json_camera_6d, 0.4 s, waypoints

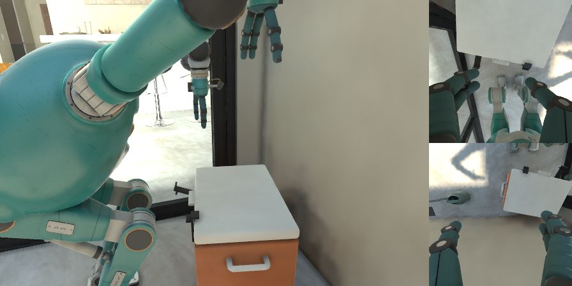R 105 -202 618, 3 94 35, -29 -33 90, 126, tips 0 -75 146, 12 74 147, -12 74 147. L -46 -85 972, 2 92 39, 19 38 -90, 76, tips 0 50 146, 12 -43 147, -12 -43 147. Camera 940, -3 -94 -35
{"right": {"position": [0.105, -0.202, 0.618], "rotation": [-0.956, 0.129, -0.265, -0.293, -0.327, 0.898], "gripper": 0.126, "thumb": [0.000, -0.075, 0.146], "index": [0.012, 0.074, 0.147], "middle": [-0.012, 0.074, 0.147]}, "left": {"position": [-0.046, -0.085, 0.972], "rotation": [0.981, -0.093, 0.168, 0.191, 0.383, -0.904], "gripper": 0.076, "thumb": [0.000, 0.050, 0.146], "index": [0.012, -0.043, 0.147], "middle": [-0.012, -0.043, 0.147]}}

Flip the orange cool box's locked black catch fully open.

{"right": {"position": [0.106, -0.202, 0.618], "rotation": [-0.956, 0.129, -0.265, -0.293, -0.328, 0.898], "gripper": 0.126, "thumb": [0.000, -0.075, 0.146], "index": [0.012, 0.074, 0.147], "middle": [-0.012, 0.074, 0.147]}, "left": {"position": [-0.037, 0.009, 0.967], "rotation": [0.989, -0.078, 0.123, 0.144, 0.412, -0.900], "gripper": 0.067, "thumb": [0.000, 0.045, 0.146], "index": [0.012, -0.041, 0.147], "middle": [-0.012, -0.041, 0.147]}}
